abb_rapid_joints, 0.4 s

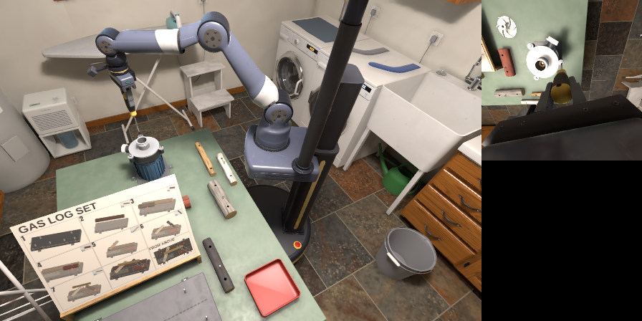R joints -3 46 46 0 87 139, 638 28 1132, 0 0 -100, 69 -72 0, 31. Torso joints 572. Base. Camera 197 848 1724, 0 -68 -74, -100 -4 5
MoveAbsJ [-2.6,46.2,46.3,0.2,87.4,138.8], vmax, fine, tool0;
g_MoveTo 31.1;
Set_torso [571.9];
Set_base [0.0,0.0,0.0];

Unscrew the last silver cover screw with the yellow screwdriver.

MoveAbsJ [-2.5,46.6,46.6,0.4,86.9,102.6], vmax, fine, tool0;
g_MoveTo 21.6;
